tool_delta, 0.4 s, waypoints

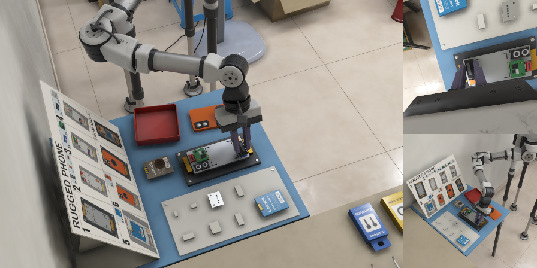R 85 1073 743, 12 93 -34, -94 0 -33, 19. Camera 1126, -2 81 59, 100 2 0

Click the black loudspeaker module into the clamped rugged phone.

R497500507501500501495
